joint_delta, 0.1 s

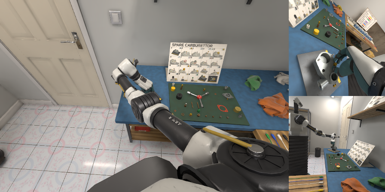R joints 56 -4 30 -32 -113 131, 542 -285 105, -3 -4 -100, -67 -74 5, 16, tips 16 32 124, 24 63 125, 6 62 125, -10 41 62, -21 39 56. Torso joints 395. Base. Head -26 49. Camera 69 -37 694, 58 -28 -76, -43 -90 0

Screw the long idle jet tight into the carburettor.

R476496541477503457502t497497500i500499500m500500500r500501502l500500502 B500500500 E501500
